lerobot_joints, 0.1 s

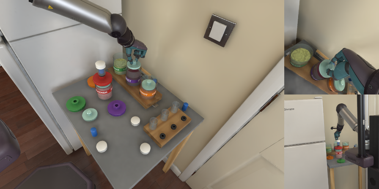R joints -13 48 -38 83 60 28 -44, 689 -104 171, 0 0 -100, 99 -16 0, 8, tips 16 29 124, 16 60 125, 7 45 63, -10 43 56, -22 42 51. Torso joints 702. Camera 171 -468 630, 58 34 -74, 57 -82 7
{"j1.pos": -12.9, "j2.pos": 47.7, "j3.pos": -37.5, "j4.pos": 82.8, "j5.pos": 60.2, "j6.pos": 27.8, "j7.pos": -43.7, "grip.pos": 9, "thumb_x.pos": 15.8, "thumb_y.pos": 29.1, "thumb_z.pos": 123.9, "index_x.pos": 15.6, "index_y.pos": 59.8, "index_z.pos": 125.3, "middle_x.pos": 6.8, "middle_y.pos": 44.9, "middle_z.pos": 62.9, "ring_x.pos": -10.2, "ring_y.pos": 43.4, "ring_z.pos": 55.6, "little_x.pos": -22.2, "little_y.pos": 41.9, "little_z.pos": 50.9, "t1.pos": 701.9}

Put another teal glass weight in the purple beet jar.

{"j1.pos": -11.2, "j2.pos": 47.9, "j3.pos": -34.5, "j4.pos": 84.2, "j5.pos": 62.7, "j6.pos": 24.5, "j7.pos": -47.4, "grip.pos": 0, "thumb_x.pos": 18.1, "thumb_y.pos": 48.7, "thumb_z.pos": 117.2, "index_x.pos": 18.7, "index_y.pos": 40.9, "index_z.pos": 118.1, "middle_x.pos": 6.8, "middle_y.pos": 44.9, "middle_z.pos": 62.7, "ring_x.pos": -10.3, "ring_y.pos": 43.6, "ring_z.pos": 55.3, "little_x.pos": -21.4, "little_y.pos": 41.1, "little_z.pos": 50.9, "t1.pos": 702.0}
